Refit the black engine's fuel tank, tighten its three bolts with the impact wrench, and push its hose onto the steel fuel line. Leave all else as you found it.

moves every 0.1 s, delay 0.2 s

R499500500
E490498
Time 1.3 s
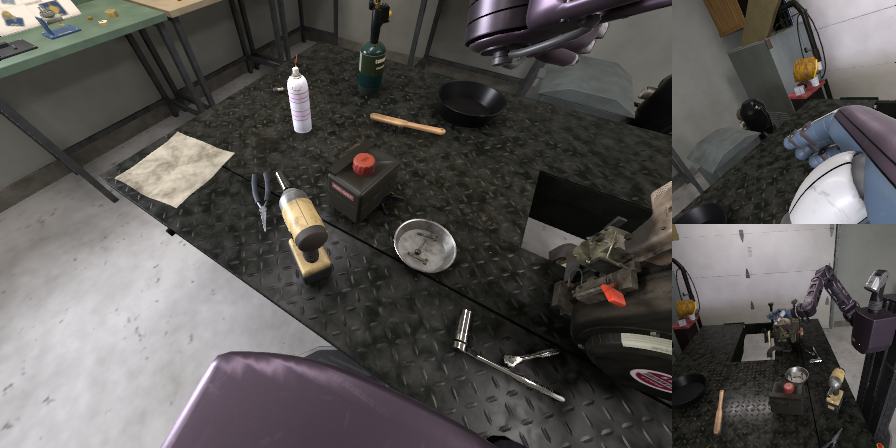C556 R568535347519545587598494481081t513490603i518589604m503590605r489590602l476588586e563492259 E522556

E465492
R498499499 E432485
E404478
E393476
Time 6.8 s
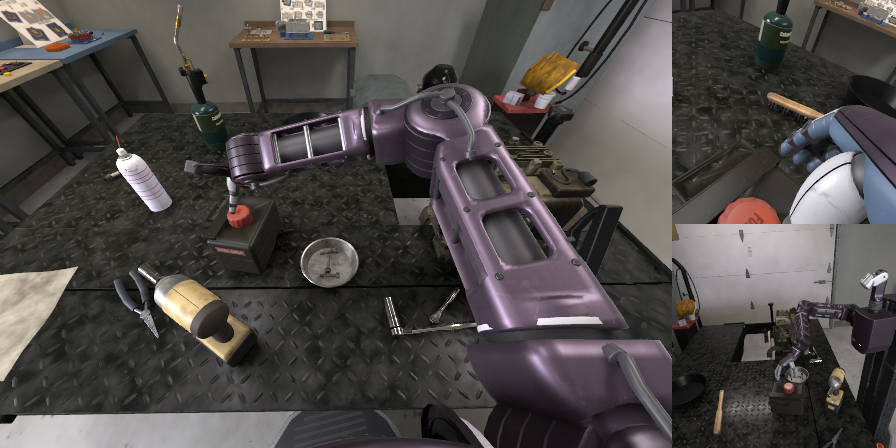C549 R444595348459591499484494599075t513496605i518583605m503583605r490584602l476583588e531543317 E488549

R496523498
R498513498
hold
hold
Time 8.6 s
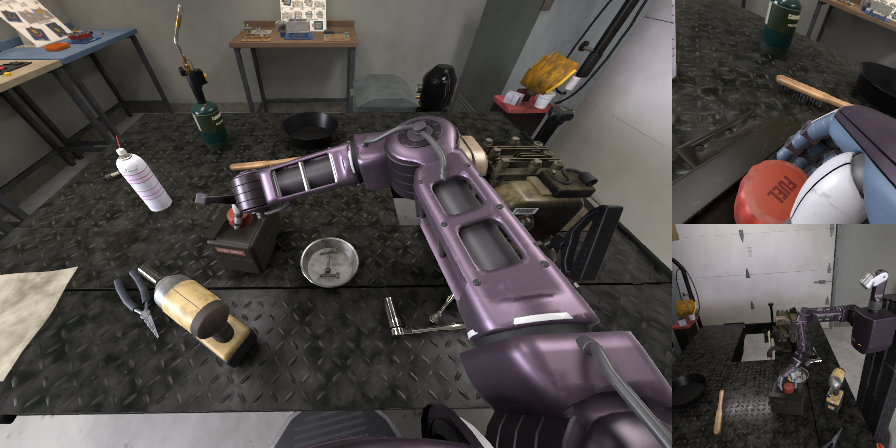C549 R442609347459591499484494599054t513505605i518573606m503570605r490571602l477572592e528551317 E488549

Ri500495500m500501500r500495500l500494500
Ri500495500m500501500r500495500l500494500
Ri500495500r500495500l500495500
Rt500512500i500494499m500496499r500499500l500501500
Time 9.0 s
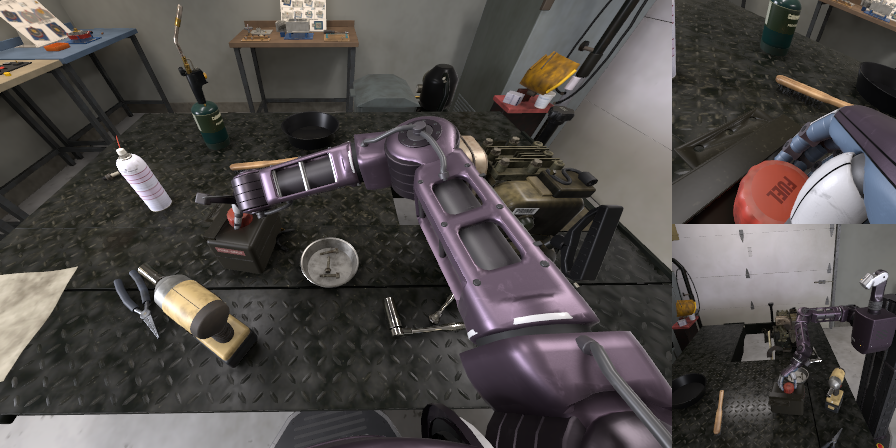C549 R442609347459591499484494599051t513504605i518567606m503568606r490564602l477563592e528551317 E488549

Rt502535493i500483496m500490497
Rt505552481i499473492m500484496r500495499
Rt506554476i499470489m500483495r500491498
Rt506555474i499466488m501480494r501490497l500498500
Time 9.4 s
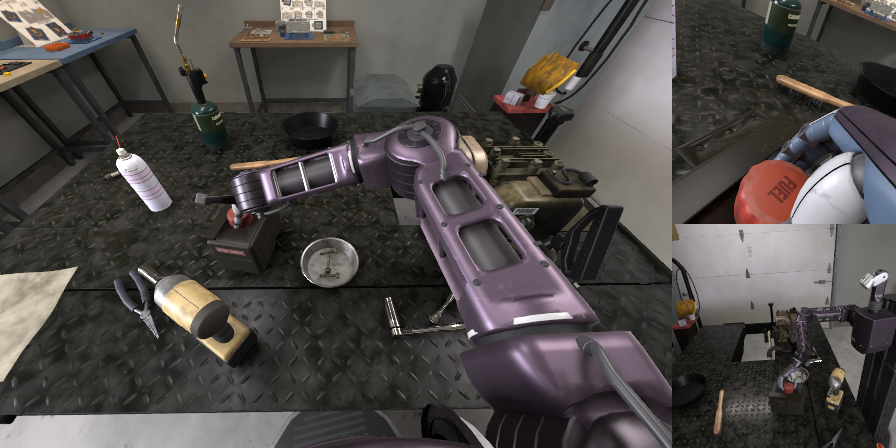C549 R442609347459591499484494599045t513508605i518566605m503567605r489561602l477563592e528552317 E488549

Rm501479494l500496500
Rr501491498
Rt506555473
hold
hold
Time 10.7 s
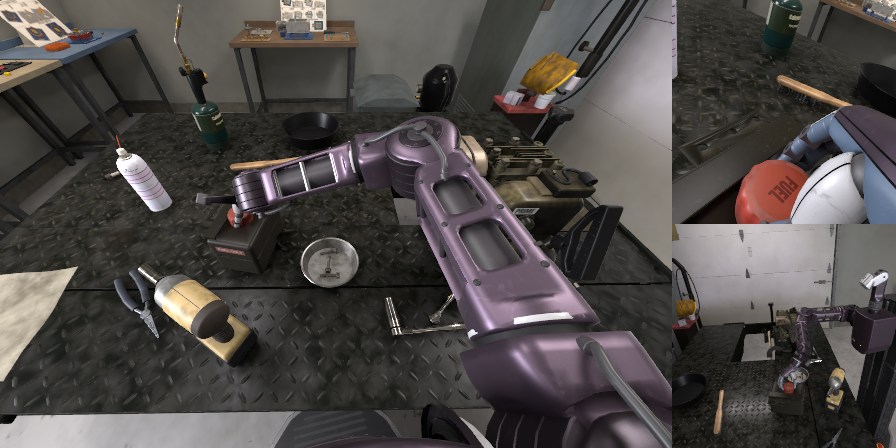C549 R442609347459591499484494598045t513508605i516565605m502566605r489560602l477559592e529551317 E488549

R501453498500499500500t503555473i502466487r501492498
R504446498500498500500
R507443499500496500500
R510440499500494500500
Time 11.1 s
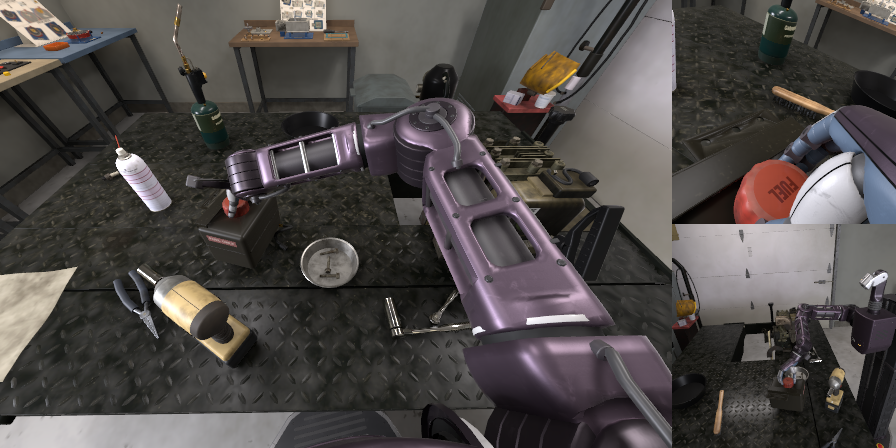C549 R443595347459591499484494598045t515509605i515566605m502566605r488559602l477559592e531541316 E488549

R512440499500493500500t501555473i503465487r502491498
R513439498500493500500e518470490
R513439498500493500500e515473490
R512439498500492500500e513477490
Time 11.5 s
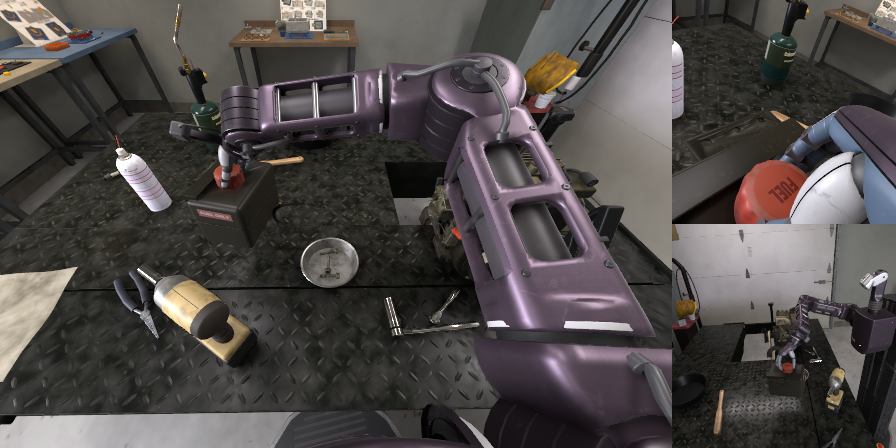C549 R446574347459591495476495597045t514508605i515565605m502566605r488559602l477559592e538530313 E488549

R511439497500492500500e510481491
R512440497500492500500e508482491
R512439496501491500500t502555473i502466487r502490497e504483491
R512440496501490500500e501484491
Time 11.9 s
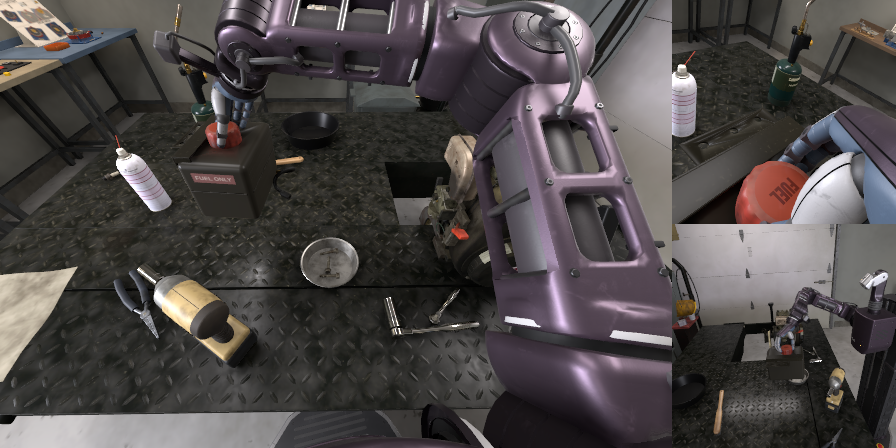C549 R451554346460591491468495594045t513508605i515565605m502566605r488560603l477559592e541524310 E488549

R511440495500490500500
R510445493500489500500i500468488
R509451492500489500500e493485490
R507463492501490500500t511556474i498471489r501489497e495485490
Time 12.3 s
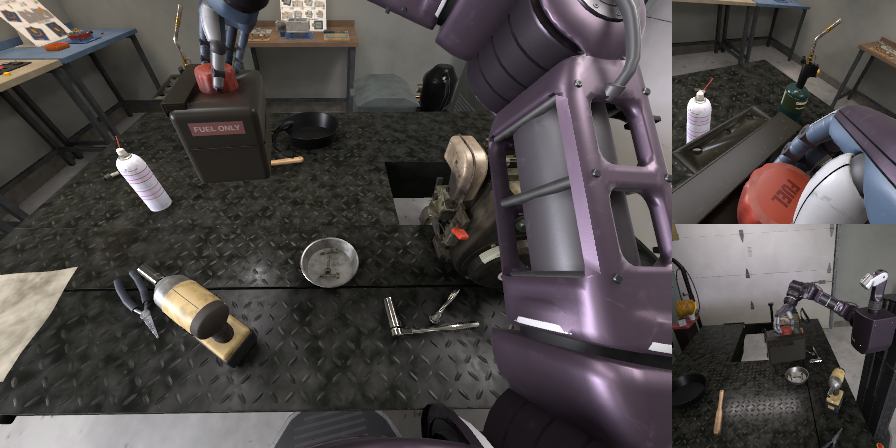C549 R455531345461591487456495590045t507507604i517564605m503566605r489561603l477559592e542517307 E488549

R505474492501492500500e497489492
R502487494t515556474e498495496
Rt514556474i503469489e499499498
hold
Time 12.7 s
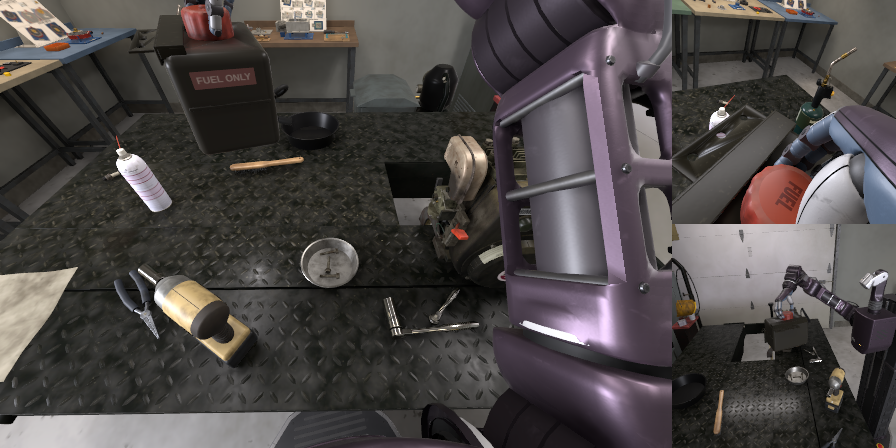C549 R459517343463591482445494583045t504507604i514563605m502566606r488562603l477559592e540512304 E488549

hold
Ri505467488m503482494
hold
hold
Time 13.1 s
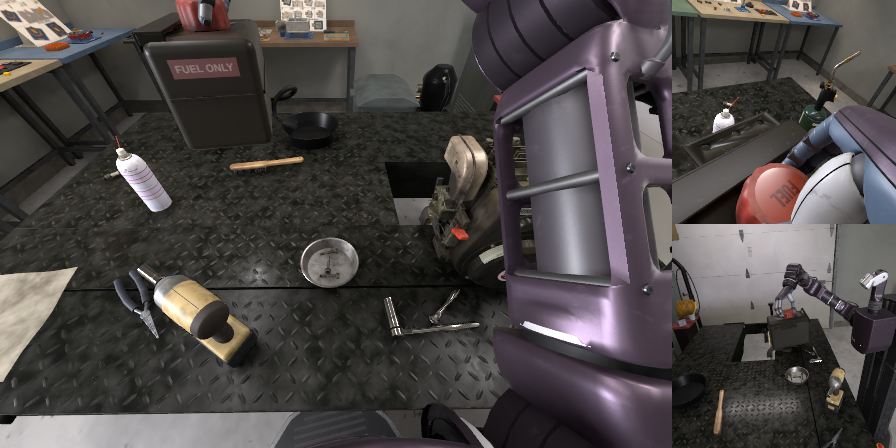C549 R459516342463591481444494582045t513507604i512564605m501565605r488559602l477559592e539512303 E488549

R499498497i497469488
hold
Ri493472489
Ri488478491m500479493
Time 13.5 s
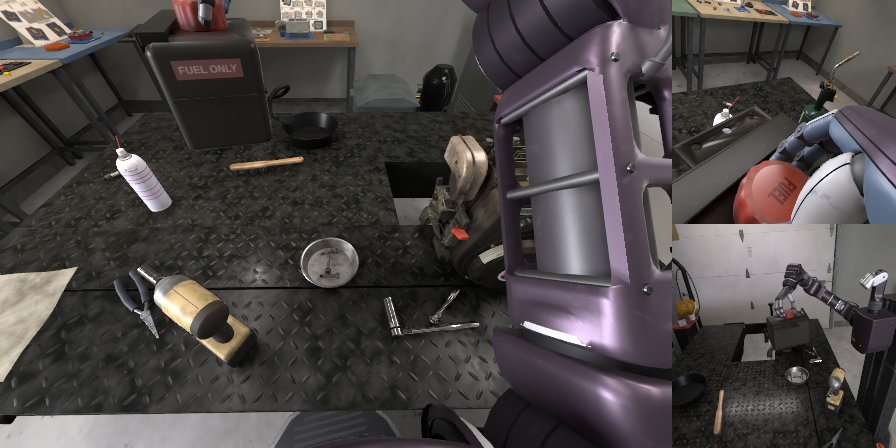C549 R459516342463591481444494582044t512507604i527561605m504566606r489560602l477559592e539512303 E488549

Ri491476491r502489497
Rt510554474i496471489
hold
B499497499
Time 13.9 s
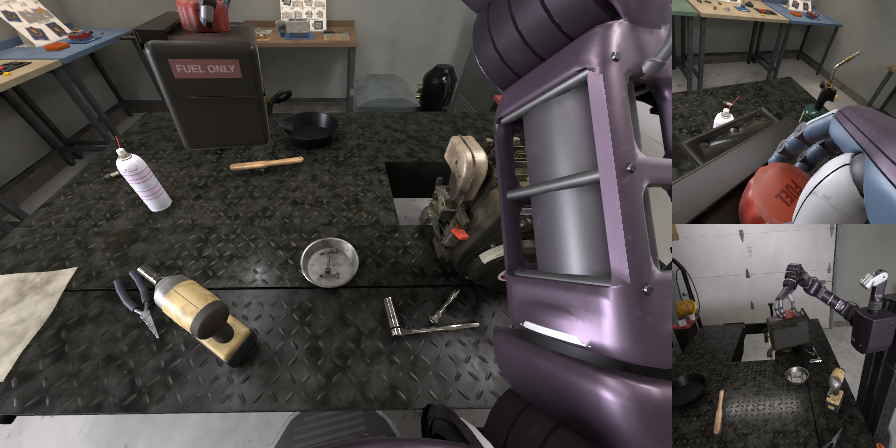C549 R459516342463591481444494582043t510509604i523562605m501567606r487561603l477559592e539512303 E488549

B498491498
Ri490472488r502489497 B497483496
R503497498 B496476493
Ri490471487m501478492 B495469491
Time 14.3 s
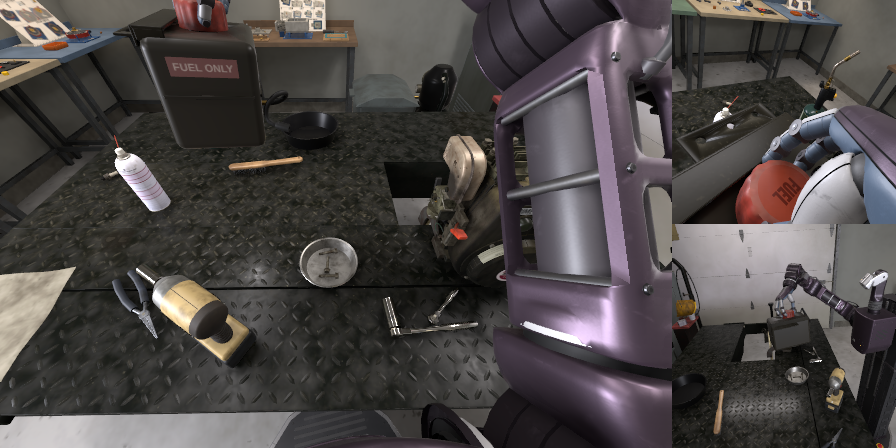C549 R459516342464591481444494582042t512509604i527560605m503567606r488561603l477559592e541512303 E488549

B494463490
B492457489
Rt508555473i493469487r503489496 B491452487
B490448486
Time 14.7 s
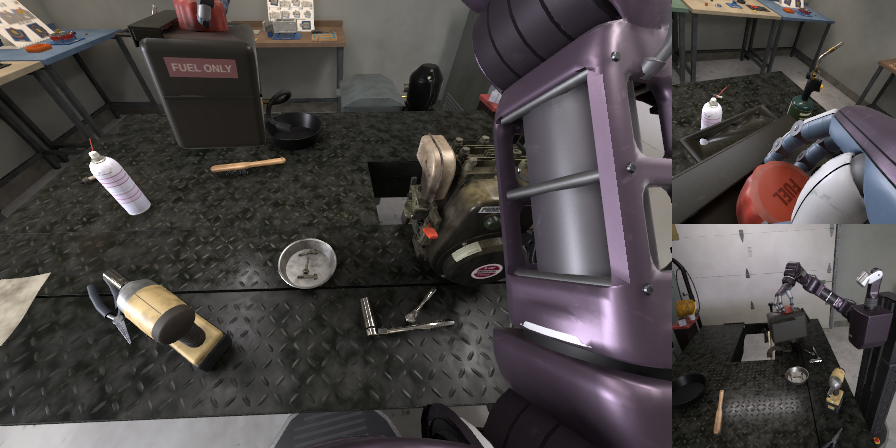C549 R459516342464591481444494582043t512509604i524561605m502566606r488560602l477559592e540512303 E488549

B489443484
B489439484
Rt503555473i498468487m504480493r503491498 B488436483
B488433482
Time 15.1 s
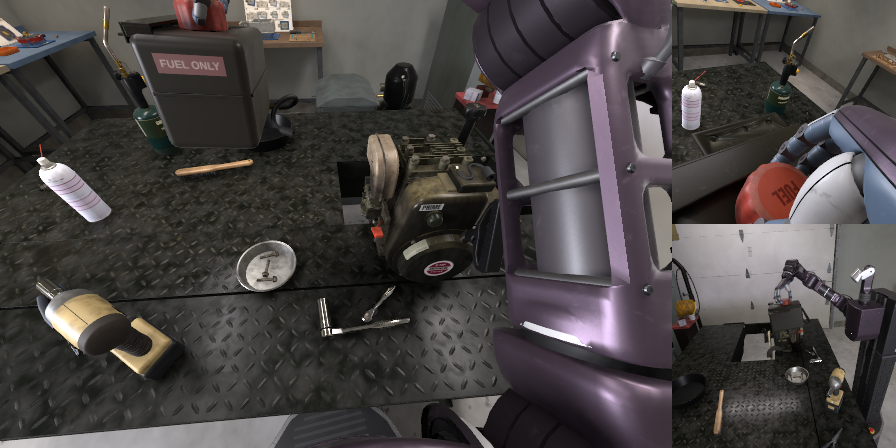C549 R459516342464591481444494582043t517508604i519563605m500565605r488559602l477559592e540512303 E488549

B487432481
Rt501555473m504480493 B488432482
B487432482
B488434482
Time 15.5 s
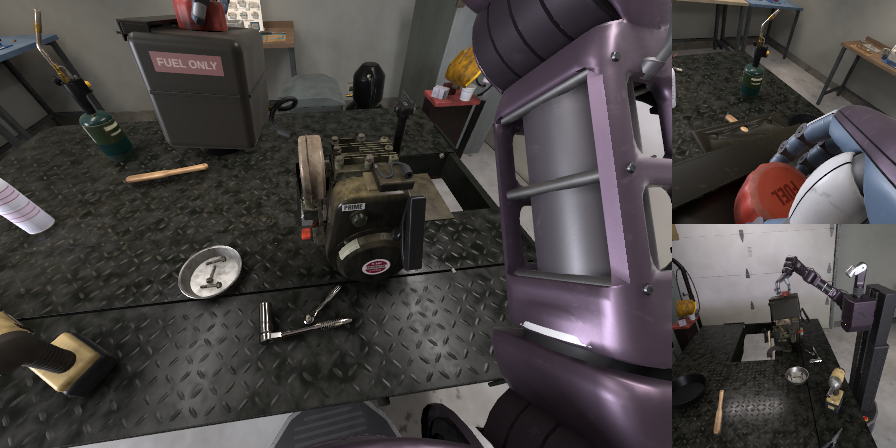C549 R459516342463591481444494582043t518508604i520563606m501564605r489559602l477559592e544512303 E488549

B487435482
Rt501555473r502489497 B488437483
B489440484
B490444485
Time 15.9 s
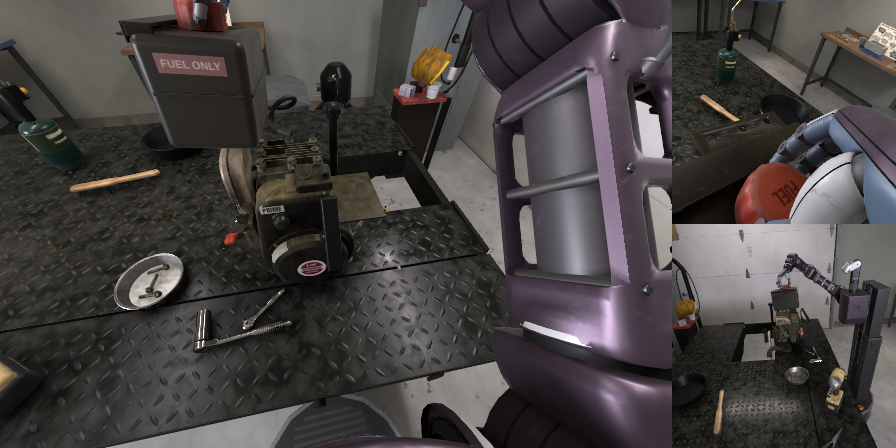C549 R458516342463591481444494582043t516508604i520563606m501565605r489559602l477559592e539512303 E488549

B490449486
B491454487
B493460489
B494466491
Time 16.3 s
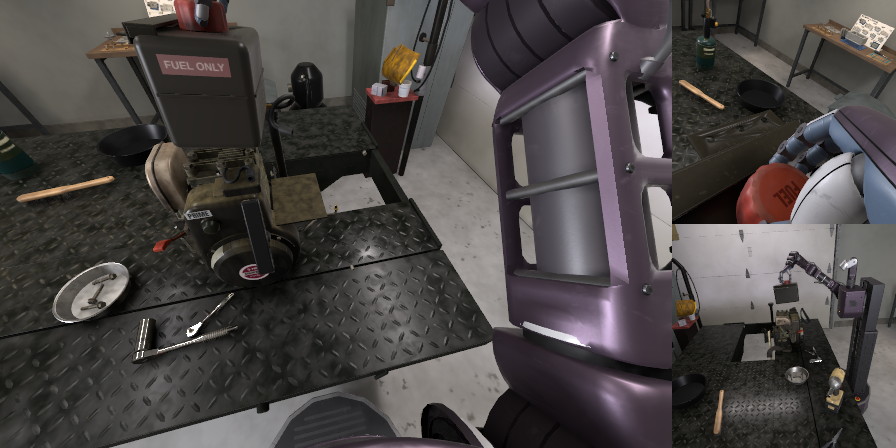C549 R458516342463591481444494582043t514508604i520562605m501565606r489560603l477559592e539512303 E488549

B495472493
B496479495
B498487496
B499494498
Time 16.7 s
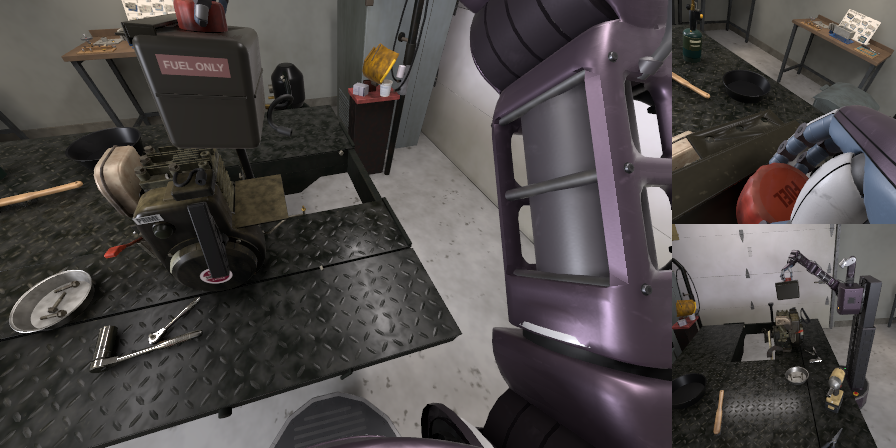C549 R458516342463591481444494582043t514508604i520562605m501565606r489560603l477559592e539512303 E488549

hold
hold
hold
Rt503555474m504478492r503488496
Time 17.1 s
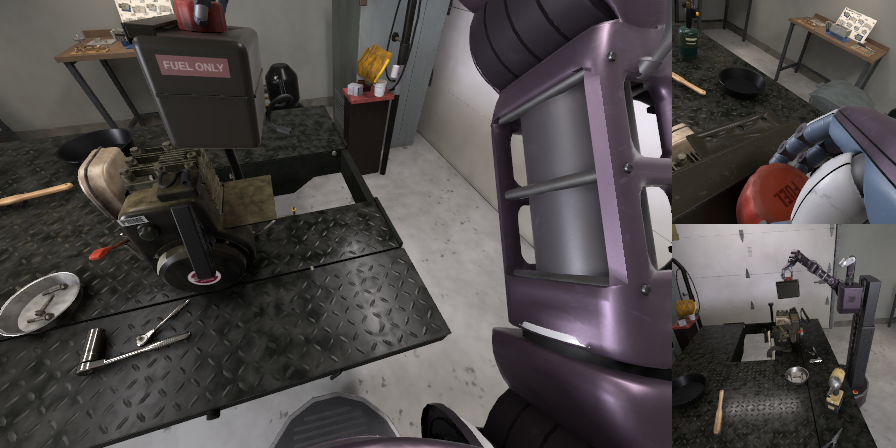C549 R458516342463591481444494582043t514508604i520562605m501565606r489560603l477559592e539512303 E488549

hold
hold
hold
Rm501479492r502488496
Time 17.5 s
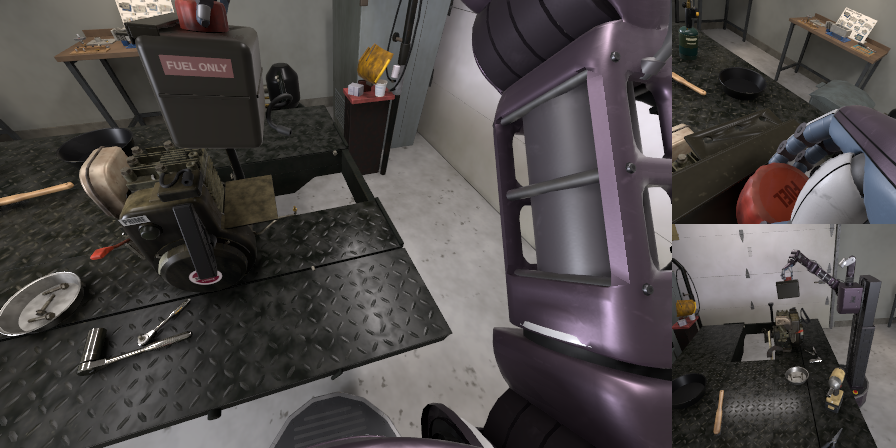C549 R459516342463591481444494582043t513508604i521562605m503566606r489561603l477559592e539512303 E488549

E502499
E519488
E549469
E581448
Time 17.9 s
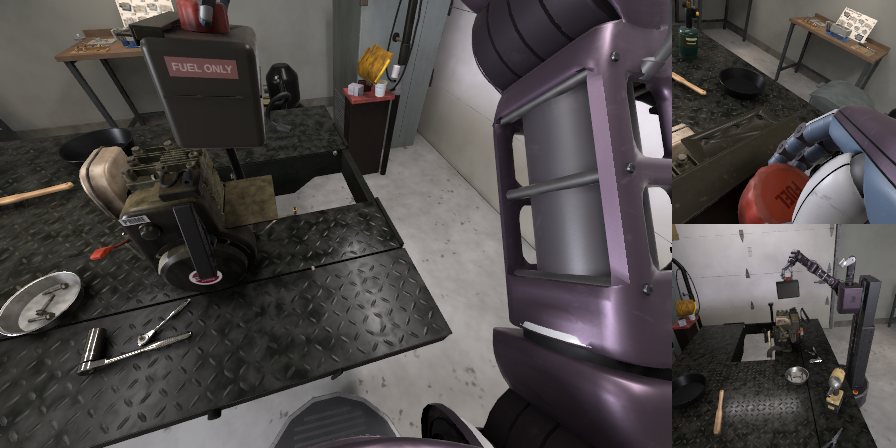C548 R459516342463591482444494583043t510508604i521562605m503566606r489562602l477559592e540512303 E489548

E600435
Rt508555474m502478492r502488497 E598436
E575451
hold
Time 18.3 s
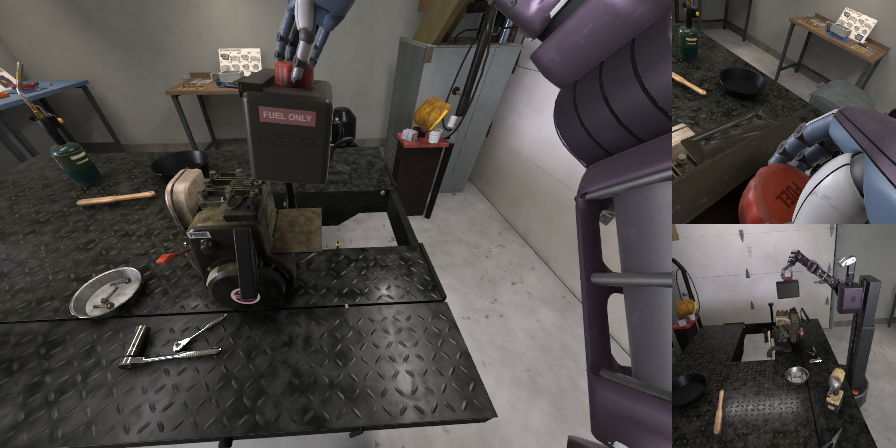C537 R497521348459591494473494596043t510508604i521562605m503566606r489562602l477559592e561517286 E507537

hold
hold
hold
hold
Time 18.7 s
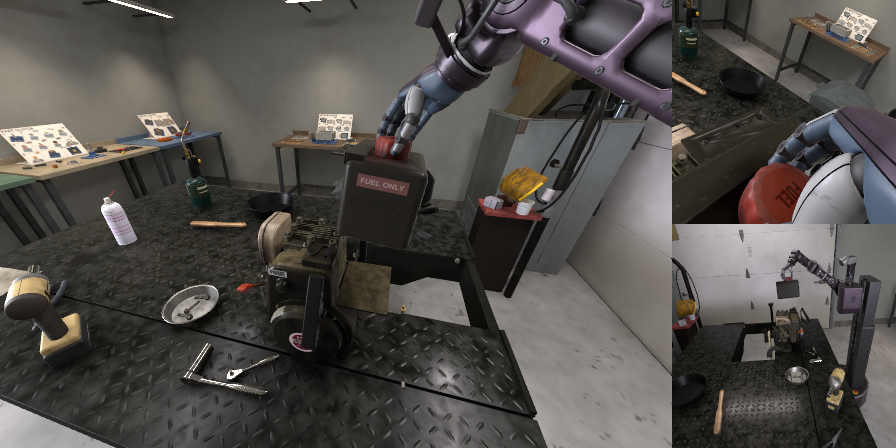C529 R521524346459591502492494600043t510508604i521562605m503566606r489562602l477559592e572520272 E518529

hold
hold
R498509500501500499500t509555473
R497522501501499497500
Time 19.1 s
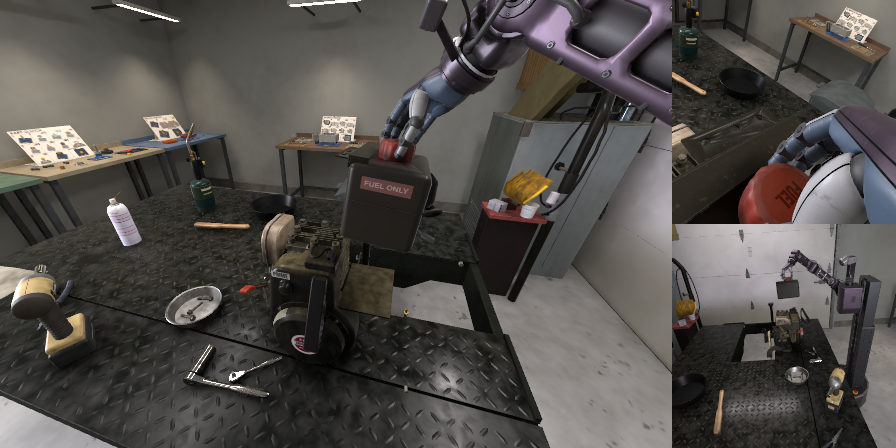C529 R522524346459591502493494600043t510508604i521562605m503566606r489562602l477559592e572520272 E519529

R496538504501498495500
R495546505501498495500
R494550506501498495500
R495550505501498495500
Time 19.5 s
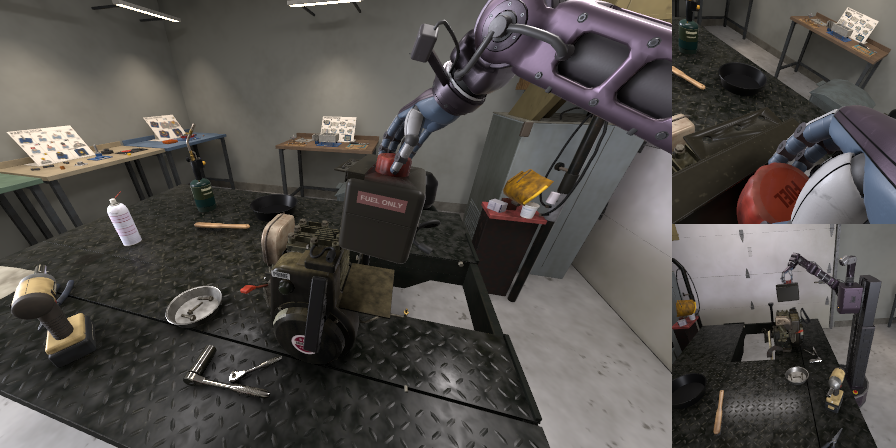C529 R521535348463593503491494599043t513508604i521562605m503566606r489561602l477559592e576525273 E519529

R495547504501499495500
R496543504501499497500
R496537504e504513505
R496531504501500499500e502511505
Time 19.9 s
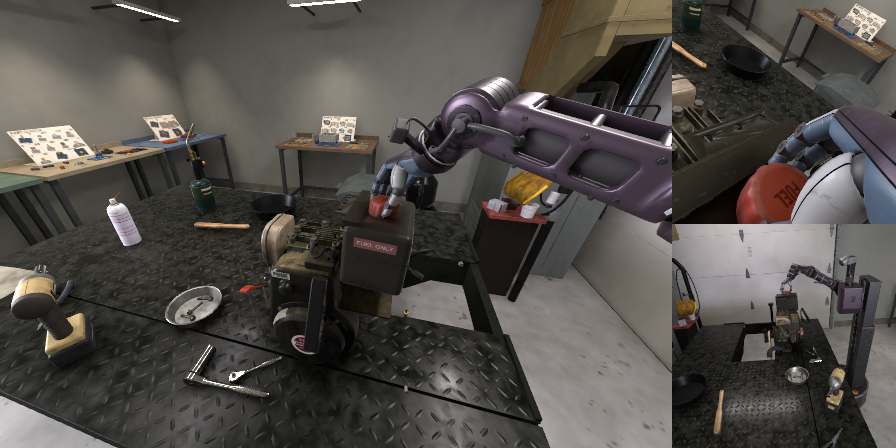C529 R520554350468595503489493599043t513508604i521562605m503566606r489561602l477559592e580532276 E519529

R495523504e499508505
R495516503e498507505
R495510501e498505504
R497507499e499503502
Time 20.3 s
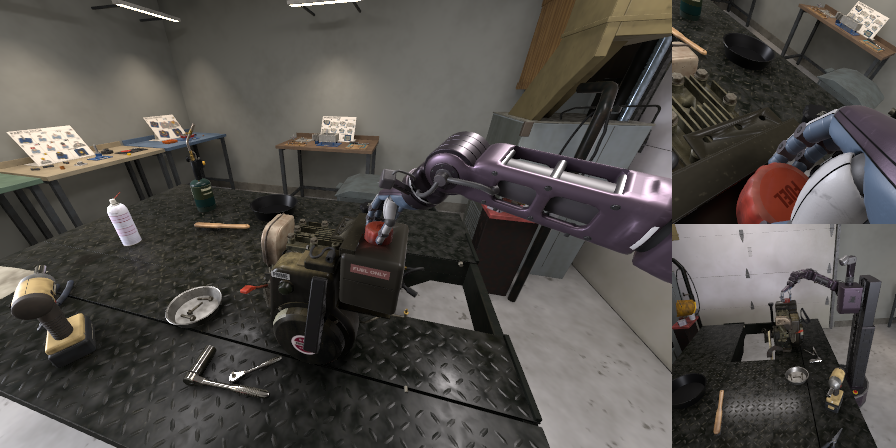C529 R519566352469595504489492599043t513508604i521562605m503566606r489561602l477559592e580535277 E519529

R498504499e500502501
R499502499e500501501
Re500501501
R499501499
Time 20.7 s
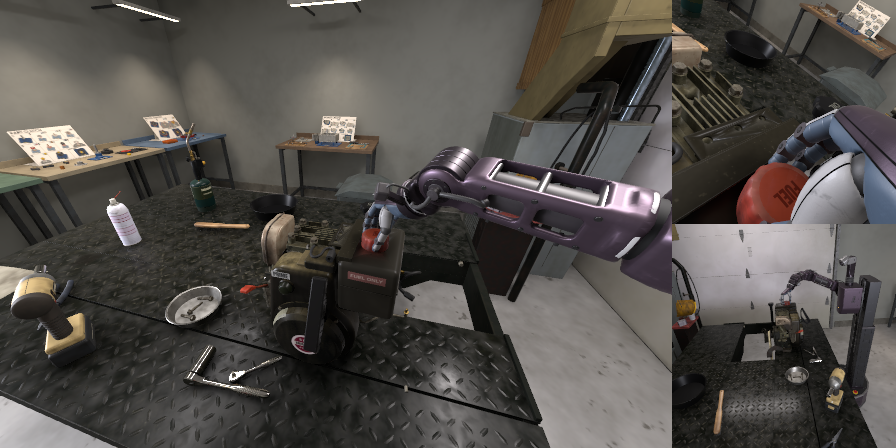C529 R518570353469595504489492599043t513508604i521562605m503566606r489561602l477559592e580537278 E519529

hold
hold
R499500500499499500500
R499500501
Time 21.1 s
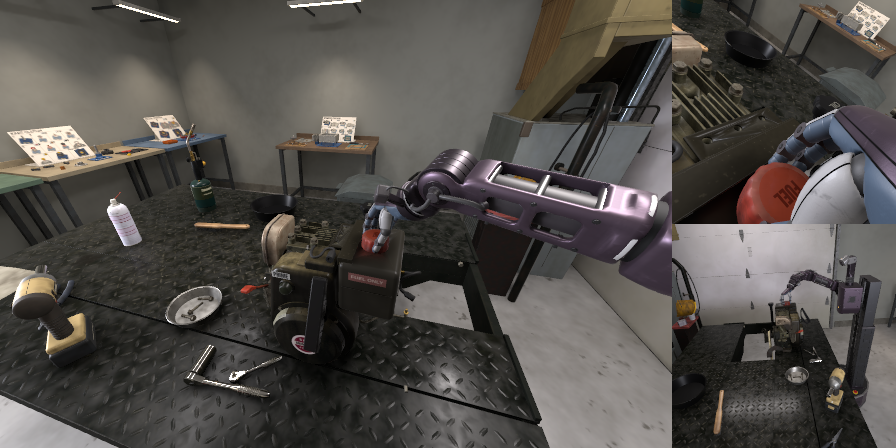C529 R518570353469595504489492599043t513508604i521562605m503566605r489561602l477559592e580537278 E519529

R499500501500499500500
R499500501500498500500
hold
R499499501
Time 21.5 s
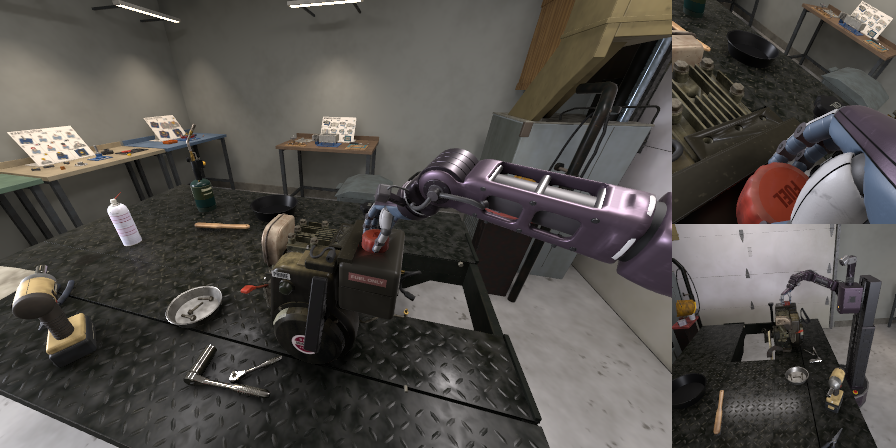C529 R518570353469595504487492599043t514508604i521562605m503566605r489561602l477559592e580538279 E519529

R499499501500499500500
hold
hold
hold
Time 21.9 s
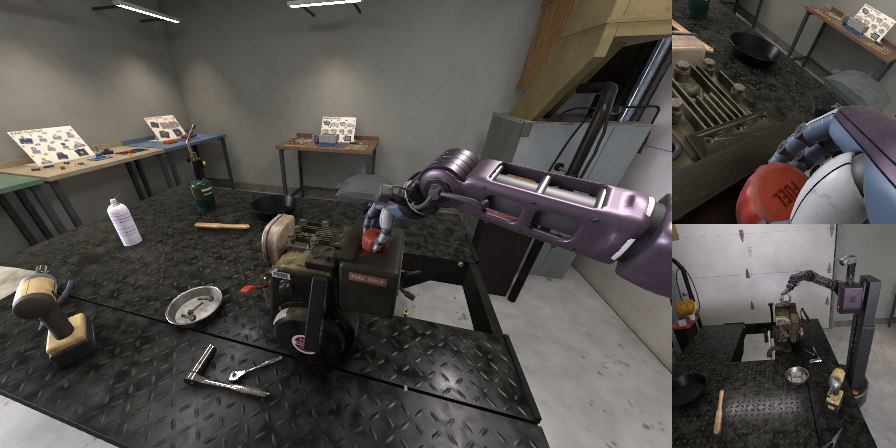C529 R518570353469595503486492599043t514508604i521562605m503566605r489560602l477559592e580538279 E519529

R498499500499499500500
R498499500499498500500
R498499500500498500500
R498499500500498500500
